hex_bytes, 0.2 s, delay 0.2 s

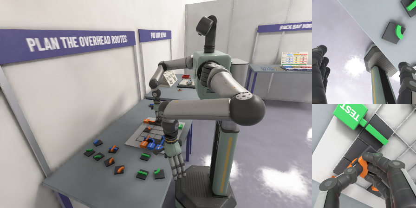R -17 654 1140, 2 100 -4, 35 -4 -94, 6, tips 0 -11 144, 23 6 146, 0 13 146, -23 6 146. L 47 588 554, 3 100 -5, -36 5 93, 126, tips 0 76 145, 23 -74 147, 0 -74 147, -23 -74 147. Base. Camera 1550, -2 41 91, 100 6 0

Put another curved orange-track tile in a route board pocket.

7BD82881F7F97FB7F4FFF800800800800800800800800800800800800800800800800800800000800800800800800800800800800800800800800800800
